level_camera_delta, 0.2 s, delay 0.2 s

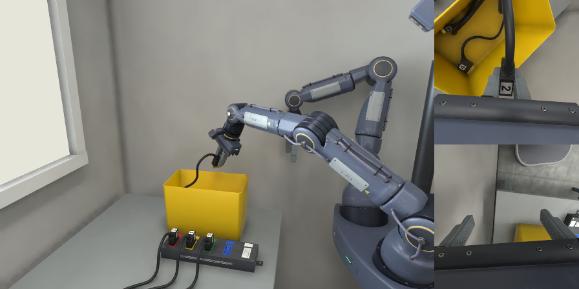R 293 398 1206, 0 100 0, -4 0 -100, 110. L 4 400 1142, -32 89 33, -48 -45 75, 19. Camera 673, 0 28 96, 100 1 0

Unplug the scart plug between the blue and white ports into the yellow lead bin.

R500500500500500500500 L498549495485532498481
